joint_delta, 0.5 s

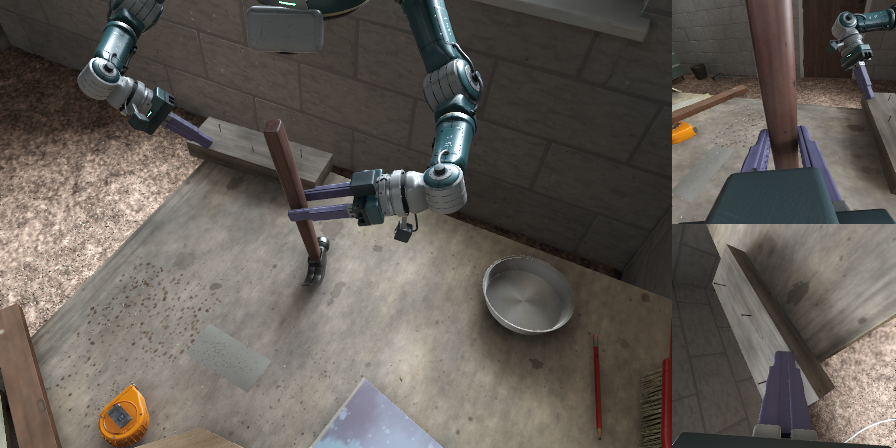R joints 42 34 -47 76 -85 95 -14, 292 -100 56, -39 58 -71, 53 -49 -69, 0. L joints 38 42 -16 55 -66 84 94, 437 215 167, 32 -89 -32, -94 -33 0, 29. Torso joints 508. Camera 902 518 793, -56 -29 -77, -46 89 1

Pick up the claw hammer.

R493501495505484487499501 L453504546468554508446471 T499
